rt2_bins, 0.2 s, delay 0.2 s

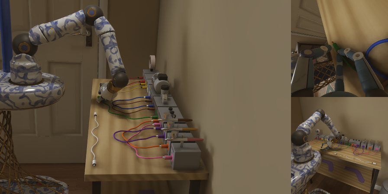R 423 89 15, -33 70 -63, 25 -58 -77, 16, tips 0 -32 146, 7 4 147, -8 4 147. Base. Camera 420 -1585 660, 13 93 -35, 99 -11 6

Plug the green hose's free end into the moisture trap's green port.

0 128 128 132 128 128 128 201 128 128 128 126 126 126 129 127 127 128 128 128
